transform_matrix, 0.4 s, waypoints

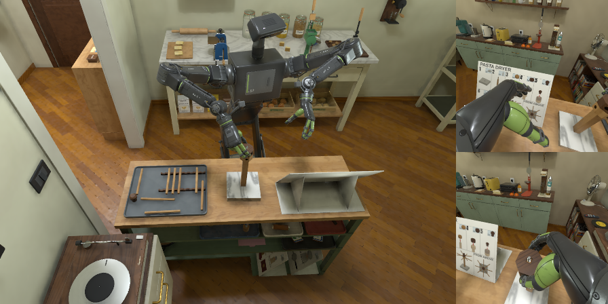R 513 -205 1114, 14 56 -82, 97 -24 0, 57, tips 16 10 125, 24 81 125, 7 81 125, -11 43 56, -22 41 51. L 465 54 1141, 21 -62 -76, -95 -31 -1, 96, tips 15 12 123, 21 -106 124, 4 -106 125, -13 -107 122, -28 -104 102. Base. Camera 1326 -527 1999, -67 19 -72, 26 97 2
right matrix: 0.192 0.972 0.136 0.513 0.796 -0.235 0.558 -0.205 0.574 0.001 -0.819 1.114; gripper: 0.057; thumb: 0.016 0.010 0.125; index: 0.024 0.081 0.125; middle: 0.007 0.081 0.125; ring: -0.011 0.043 0.056; little: -0.022 0.041 0.051
left matrix: 0.232 -0.951 0.206 0.465 -0.725 -0.310 -0.615 0.054 0.649 -0.007 -0.761 1.141; gripper: 0.096; thumb: 0.015 0.012 0.123; index: 0.021 -0.106 0.124; middle: 0.004 -0.106 0.125; ring: -0.013 -0.107 0.122; little: -0.028 -0.104 0.102
base: 0.000 0.000 0.000

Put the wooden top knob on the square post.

right gripper: 0.077; thumb: 0.016 0.001 0.125; index: 0.024 0.093 0.125; middle: 0.007 0.092 0.125; ring: -0.010 0.041 0.061; little: -0.022 0.040 0.055
left matrix: 0.232 -0.951 0.206 0.465 -0.725 -0.310 -0.615 0.053 0.649 -0.007 -0.761 1.141
